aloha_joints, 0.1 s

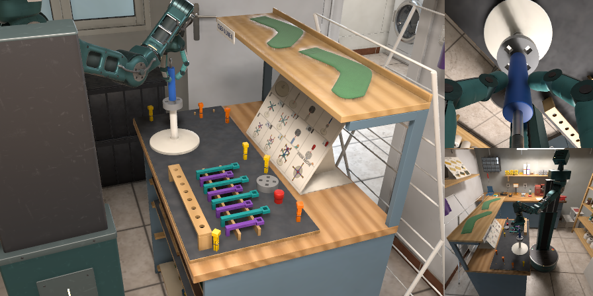R joints 55 54 68 40 -105 122, 458 -419 270, 0 -1 -100, -95 -33 0, 24, tips 0 -21 152, 17 10 152, -17 10 152. Torso joints 786. Base. Camera -940 -53 834, 80 -32 -51, -36 -93 1
[0.957, 0.950, 1.184, 0.689, -1.826, 2.137, 0.16, 0.000, -0.021, 0.152, 0.017, 0.010, 0.152, -0.017, 0.010, 0.152, 0.786, 0.000, 0.000, 0.000]

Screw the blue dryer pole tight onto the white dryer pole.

[0.962, 1.052, 0.956, 0.766, -1.967, 1.775, 0.16, 0.000, -0.022, 0.153, 0.016, 0.009, 0.153, -0.016, 0.010, 0.153, 0.786, 0.000, 0.000, 0.000]
